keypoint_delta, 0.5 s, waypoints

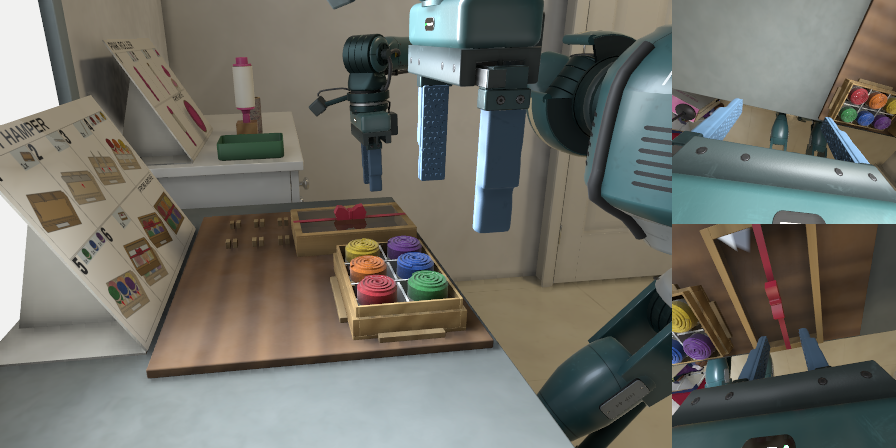R 57 243 880, 5 100 0, -15 1 99, 42. L 83 103 356, 0 100 0, -13 0 99, 110. Base. Camera 357, -1 34 94, 100 3 0

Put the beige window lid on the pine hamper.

R466523491487501510490501490
